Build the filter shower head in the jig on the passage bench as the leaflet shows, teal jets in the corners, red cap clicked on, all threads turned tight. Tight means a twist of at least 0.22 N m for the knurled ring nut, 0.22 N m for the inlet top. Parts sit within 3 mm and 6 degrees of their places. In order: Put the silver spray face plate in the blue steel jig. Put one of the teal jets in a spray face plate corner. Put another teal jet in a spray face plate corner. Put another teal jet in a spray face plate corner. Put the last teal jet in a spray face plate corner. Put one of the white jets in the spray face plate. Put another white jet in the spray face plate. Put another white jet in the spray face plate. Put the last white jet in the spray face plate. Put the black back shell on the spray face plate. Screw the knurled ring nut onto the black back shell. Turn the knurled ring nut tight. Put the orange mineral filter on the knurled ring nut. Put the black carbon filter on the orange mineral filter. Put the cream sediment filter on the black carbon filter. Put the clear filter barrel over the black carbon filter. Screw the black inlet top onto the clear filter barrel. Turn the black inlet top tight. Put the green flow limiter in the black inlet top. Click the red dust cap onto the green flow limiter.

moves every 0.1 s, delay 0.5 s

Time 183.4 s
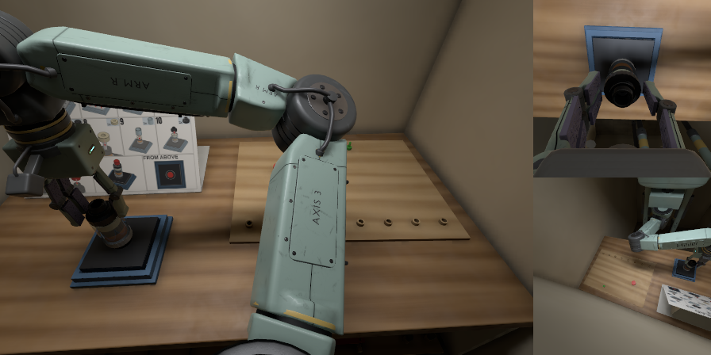C544 R430584316500600500596500529056e516549329 E497543

hold
R500500500500500500481
R500500500
hold
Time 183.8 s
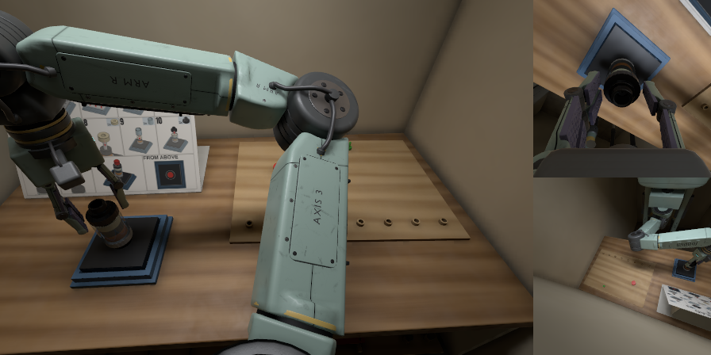C544 R430584316500600500576500565056e516549329 E497543

hold
hold
hold
R500500500500510500500
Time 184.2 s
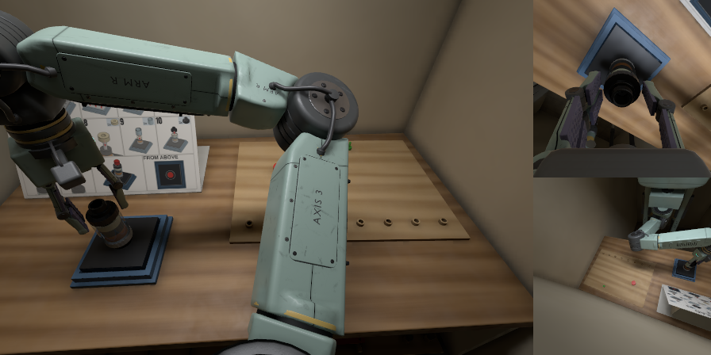C544 R430584316500600500576500565048e516549328 E497543

R500500500500527500500
R500500500500541500500
R500500500500551500500
R500500500500555500500e503487493
